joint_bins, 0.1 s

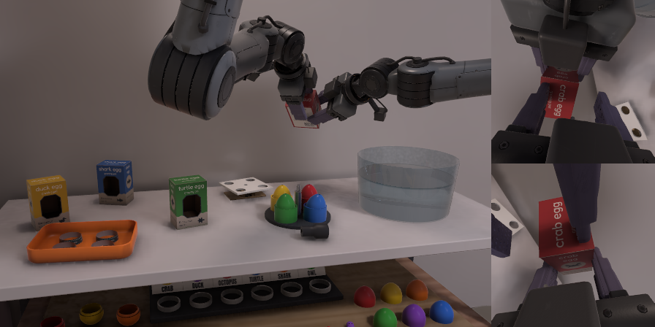R joints 9 21 -55 100 23 -32 -36, 523 -7 221, 84 34 -42, 53 -37 76, 48. L joints 0 19 -27 113 -25 -49 -61, 484 42 245, 62 -45 -64, -53 36 -77, 64. Torso joints 699. Base. Camera -522 402 371, 95 -21 -25, -21 -98 0

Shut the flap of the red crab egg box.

128 128 128 128 128 128 128 118 128 128 128 128 128 128 128 175 128 128 128 128
